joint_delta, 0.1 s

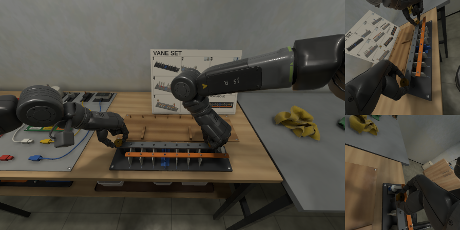R joints 131 14 -122 94 -56 104 7, 437 -133 898, 0 0 -100, -53 -85 0, 11, tips 14 29 124, 15 64 125, 7 45 63, -10 43 56, -22 42 51. L joints 129 65 -115 123 100 -48 1, 442 186 897, 0 -1 -100, -59 81 -1, 12, tips 15 -27 124, 15 -63 125, 7 -45 63, -10 -43 56, -22 -42 51. Torso joints 177. Base. Head 0 32. Camera 170 3 1265, 74 0 -67, 0 -100 0

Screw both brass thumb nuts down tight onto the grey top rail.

R493504494471544506556489t506540481i508463480m500500500r500500500l500500500 L511497493516449496589501t502501500i500498500m500500500r500501500l500500500 B500500500
